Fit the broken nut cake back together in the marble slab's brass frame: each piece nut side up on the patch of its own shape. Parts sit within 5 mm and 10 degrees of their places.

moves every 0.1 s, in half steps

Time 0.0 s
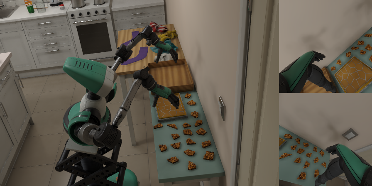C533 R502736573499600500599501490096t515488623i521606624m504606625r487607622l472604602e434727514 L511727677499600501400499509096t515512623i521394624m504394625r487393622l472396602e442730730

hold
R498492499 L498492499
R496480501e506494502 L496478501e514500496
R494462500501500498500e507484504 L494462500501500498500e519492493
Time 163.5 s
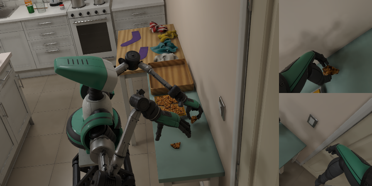C533 R504705480502600500598498517096t515488623i521606624m504606625r487607622l472604602e439721438 L544796622502600500400502494033t514479625i524431626m507431625r490459562l479461556e458716673

L482472534500538500500
L476490547500550500500
L475496551500556500500
L476498554500556500500
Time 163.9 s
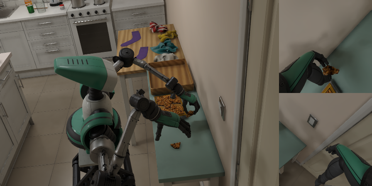C533 R504705480502600500598498517096t515488623i521606624m504606625r487607622l472604602e439721438 L540793631501600500404501527032t514478625i524431626m507431625r490459562l479461556e448715680

L479498552501556498500
L477500552501558498500e461550526
L473500557502564501500e465558521
L469502564502570501500e480546511
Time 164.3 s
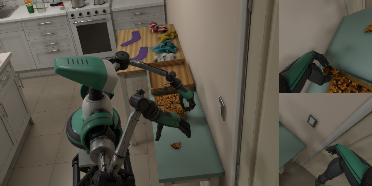C533 R504705480502600500598498517096t515488623i521606624m504606625r487607622l472604602e439721438 L534793642501600499423501564032t514478625i524431626m507431625r490459562l479461556e440723685

L469500566500574500500
L467502563500576500500
L470504560500574500500
L471508556500568500500
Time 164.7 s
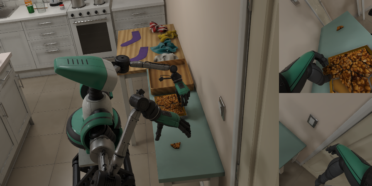C533 R504705480502600500598498517096t515488623i521606624m504606625r487607622l472604602e439721438 L529793654501600498460502592032t514478625i524431626m507431625r490459562l479461556e441729685

L476510547500558500500t502496499
L481512536502544501500e530502484
L487512523502528501500
L494508513502516501500
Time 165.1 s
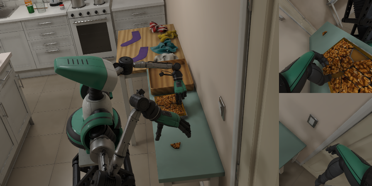C533 R504705480502600500598498517096t515488623i521606624m504606625r487607622l472604602e439721438 L524796663501600497498503600032t516478625i524431626m507431625r490459562l479461556e447730682

hold
hold
hold
hold
Lt500496499
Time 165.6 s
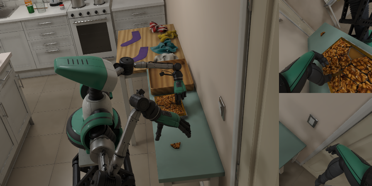C533 R504705480502600500598498517096t515488623i521606624m504606625r487607622l472604602e439721438 L524796664500600498501502600032t516478625i524431626m507431625r490459562l479461556e448731681

hold
hold
L498502501
L497506503500498500500
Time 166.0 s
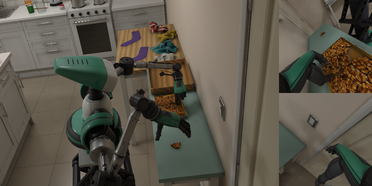C533 R504705480502600500598498517096t515488623i521606624m504606625r487607622l472604602e439721438 L523797664500600498501502600031t515478624i524431626m507431625r490459562l479461556e447731681

L497508503
L499508502t500497500i500502500
L500506500t500499500i500501500
Lt500501500i500499500m500499500
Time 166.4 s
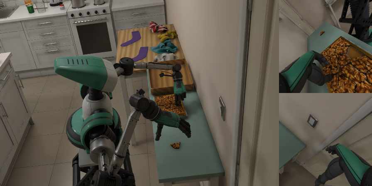C533 R504705480502600500598498517096t515488623i521606624m504606625r487607622l472604602e439721438 L523798664500600498500502600032t515478624i524431626m507431625r490459562l479461556e447731681

Lt500501500i500499500m500498500
Lt500502500i500498500m500497500
Lt500503500i500497500m500497500
Lt500505500i500493500m500495500r500500501l500500501
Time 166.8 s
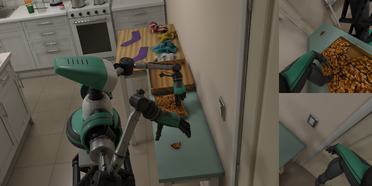C533 R504705480502600500598498517096t515488623i521606624m504606625r487607622l472604602e439721438 L523798664500600498500502600038t515481624i524428626m507428625r490459562l479461556e447731681

Lt500503500m500495501r500500502l500500502
Li499497499m500496500
Lr500500502l500500502
hold
L500498500r500500501
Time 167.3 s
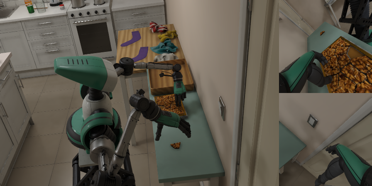C533 R504705480502600500598498517096t515488623i521606624m504606625r487607622l472604602e439721438 L523798664500600498500502600045t515483624i523424625m507423625r490459565l478461559e447731681

L500492500r500501501
L501484498l501500501
L498478493r500501501
L497478482t500501500i500499500m500499500
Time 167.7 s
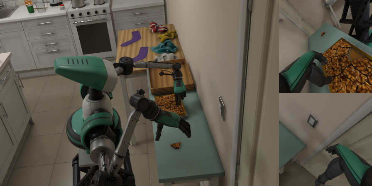C533 R504705480502600500598498517096t515488623i521606624m504606625r487607622l472604602e439721438 L523795663500600498500502600045t515483624i523424625m507423625r490460566l479461560e447730682

L492482454500498500500
L490488424
L487494394500498500500e492490506
L484498373e498490501
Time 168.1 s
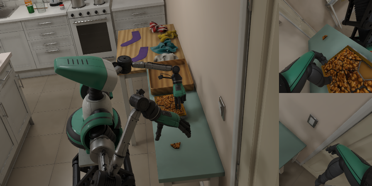C533 R504705480502600500598498517096t515488623i521606624m504606625r487607622l472604602e439721438 L521793649500600499499501600046t515484624i523423625m507422625r490460566l479461560e444729683

L481500363500498500500e505494497
L481500362498496499500e515496492
L481500362498496501500e527496485
L481498362e536496477
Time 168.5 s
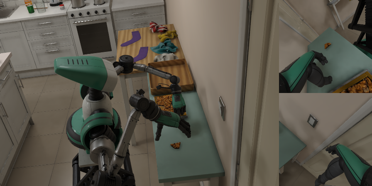C533 R504705480502600500598498517096t515488623i521606624m504606625r487607622l472604602e440721438 L517793617500600499496501600046t515484624i523423625m507422625r490460566l479461560e447727682

L481500362498498499500e541496472
L481502363498498499500e550494462
L482514368500496500500e557498454
L483518377e557498448
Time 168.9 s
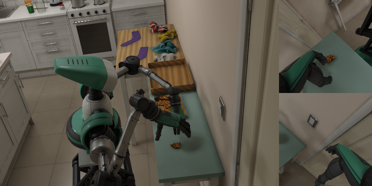C533 R504705480502600500598498517096t515488623i521606624m504606625r487607622l472604602e439721438 L513795589500600499494501600046t515484624i523423625m507422625r490460566l479461560e458726674

L485526398498498499500e547504453
L490526424e536506460
L494524455
L498516479
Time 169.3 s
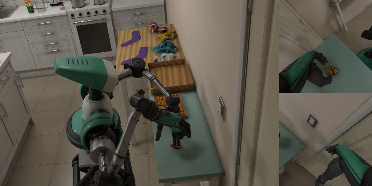C533 R504705480502600500598498517096t515488623i521606624m504606625r487607622l472604602e439721438 L511799575500600499494501600046t515484624i523423625m507422625r490460566l479461560e466727665

L500508494
L501502498
L500500500
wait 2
L500508500
